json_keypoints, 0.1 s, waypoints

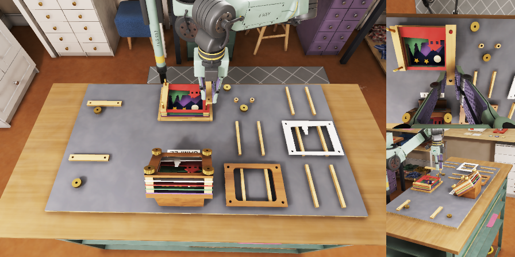R 569 -27 984, 1 0 -100, 23 97 0, 18. Base. Camera 997 -160 1508, -52 10 -85, 22 98 -2
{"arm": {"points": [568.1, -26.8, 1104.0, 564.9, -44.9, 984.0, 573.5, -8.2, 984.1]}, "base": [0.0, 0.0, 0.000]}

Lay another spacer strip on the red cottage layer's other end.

{"arm": {"points": [558.5, -29.4, 1092.0, 554.4, -45.6, 972.1, 561.8, -14.8, 971.9]}, "base": [0.1, -0.1, 0.000]}
